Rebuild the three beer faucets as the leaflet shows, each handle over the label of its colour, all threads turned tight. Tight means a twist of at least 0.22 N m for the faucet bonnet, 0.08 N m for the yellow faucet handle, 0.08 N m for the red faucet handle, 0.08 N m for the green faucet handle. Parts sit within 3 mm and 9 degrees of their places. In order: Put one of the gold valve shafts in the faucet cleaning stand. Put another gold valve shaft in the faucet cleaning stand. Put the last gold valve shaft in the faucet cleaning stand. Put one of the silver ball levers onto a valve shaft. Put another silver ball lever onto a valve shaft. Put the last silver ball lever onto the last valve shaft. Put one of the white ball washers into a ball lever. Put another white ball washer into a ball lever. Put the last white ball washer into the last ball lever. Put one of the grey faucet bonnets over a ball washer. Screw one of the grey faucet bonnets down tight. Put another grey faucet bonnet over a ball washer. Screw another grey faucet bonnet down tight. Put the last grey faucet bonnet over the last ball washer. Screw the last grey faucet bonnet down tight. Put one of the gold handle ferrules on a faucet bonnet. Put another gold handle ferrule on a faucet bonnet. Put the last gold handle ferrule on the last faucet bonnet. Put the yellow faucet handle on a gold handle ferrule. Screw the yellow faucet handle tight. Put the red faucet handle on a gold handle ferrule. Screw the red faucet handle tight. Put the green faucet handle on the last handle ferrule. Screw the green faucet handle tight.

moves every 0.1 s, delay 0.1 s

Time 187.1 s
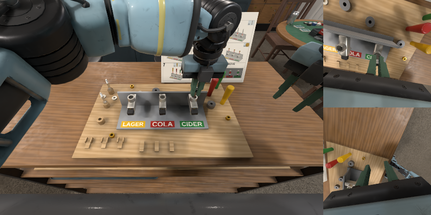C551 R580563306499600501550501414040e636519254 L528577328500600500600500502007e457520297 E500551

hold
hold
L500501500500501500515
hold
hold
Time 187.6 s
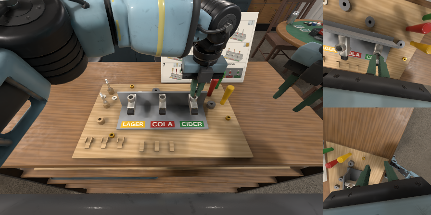C551 R580563306499600501550501414040e636519254 L528577328500600500600500502008e457520297 E500551

hold
L500498500
L500489500
L500479500
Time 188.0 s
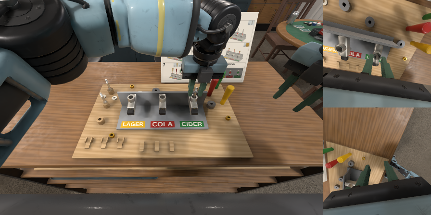C551 R580563306499600501550501414040e636519254 L528577328500600500600500501022e457520297 E500551

L497471500e500483495
L491470501500500500503
L475481503
L460495505
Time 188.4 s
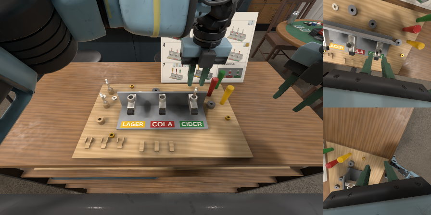C551 R580563306499600501550501414040e636519254 L525565328501600500600499501025e456514295 E500551

L448504507
L443508507
L442510506e447500499
L442509506499500501500
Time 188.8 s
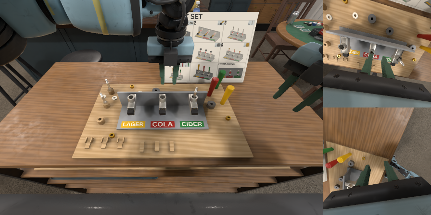C551 R580563306499600501550501414040e636519254 L502567331501600501600499501025e435513297 E500551

L441509507
L441510507
L441509507
L442509507e458505485
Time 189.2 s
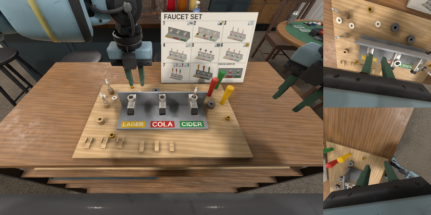C551 R580564306499600501550501414040e636520254 L476571334500600500600500501025e412515294 E500551

L442510506
L444509506
L450510506
L459511505
